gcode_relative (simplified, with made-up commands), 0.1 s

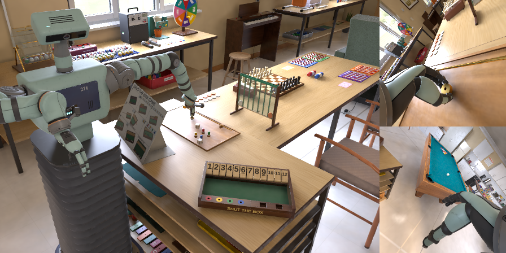R 433 -173 382, 0 0 -100, 100 0 0, 81, tips 13 -10 103, 20 89 104, 5 90 105. L -55 762 21, 1 0 -100, 70 -72 1, 19, tips 13 -24 104, 20 -56 105, 5 -55 105. Base. Camera 1237 -462 973, -63 59 -50, 68 74 1

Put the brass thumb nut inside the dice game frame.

T2 G91 G1 X4.2 Y-1.6 Z13.0 A0.0 B0.0 C-0.8 S3.9
